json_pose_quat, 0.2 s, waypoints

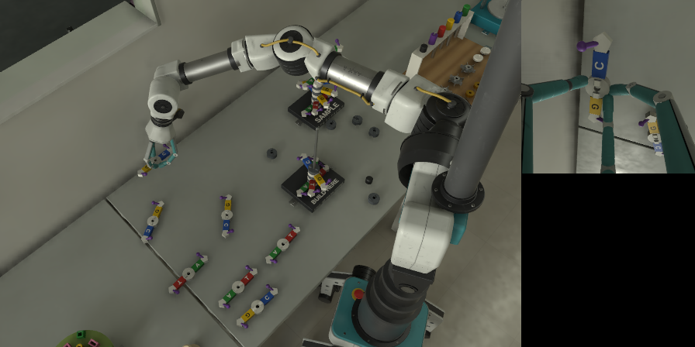R 792 -86 822, 25 17 -95, -72 69 -7, 21, tips 0 -37 200, 7 3 201, -5 3 199. Base. Camera 151 492 1936, 24 -49 -84, -93 -37 -6
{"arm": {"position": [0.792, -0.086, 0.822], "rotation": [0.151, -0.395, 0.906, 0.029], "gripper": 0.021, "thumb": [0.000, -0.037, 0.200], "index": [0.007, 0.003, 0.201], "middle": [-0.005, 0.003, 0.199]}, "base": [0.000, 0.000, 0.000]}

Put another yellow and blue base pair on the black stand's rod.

{"arm": {"position": [0.737, -0.090, 0.881], "rotation": [0.137, -0.493, 0.858, 0.048], "gripper": 0.006, "thumb": [0.000, -0.027, 0.199], "index": [0.006, -0.006, 0.199], "middle": [-0.003, -0.003, 0.198]}}
